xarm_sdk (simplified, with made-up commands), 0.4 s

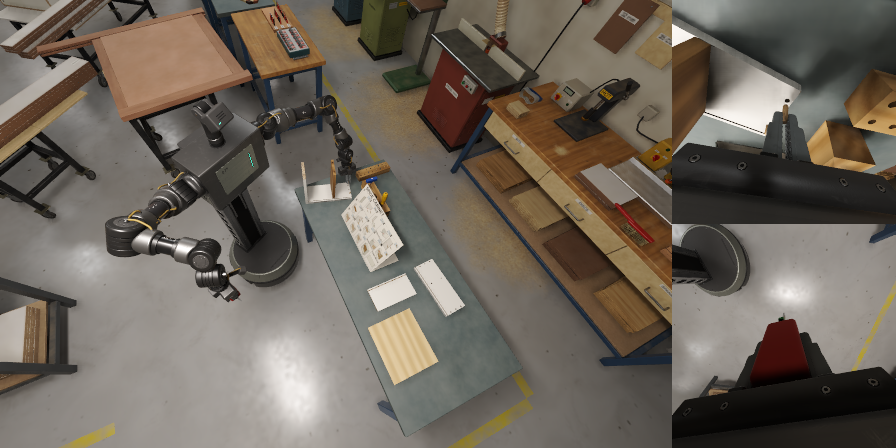R 505 -422 496, -1 1 -100, 99 -15 -1, 42. L 397 574 60, 31 -16 -94, 48 88 1, 6. Base. Camera 965 -432 1575, -26 40 -88, 81 59 4
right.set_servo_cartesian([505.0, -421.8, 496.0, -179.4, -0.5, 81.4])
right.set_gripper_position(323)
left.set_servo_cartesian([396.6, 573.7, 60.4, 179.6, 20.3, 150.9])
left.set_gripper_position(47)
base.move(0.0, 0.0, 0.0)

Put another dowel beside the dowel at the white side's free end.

right.set_servo_cartesian([504.7, -421.1, 497.3, -179.4, -0.5, 81.4])
right.set_gripper_position(249)
left.set_servo_cartesian([397.5, 575.0, 50.5, 179.6, 20.3, 150.9])
left.set_gripper_position(0)
base.move(-0.2, 0.0, 0.0)
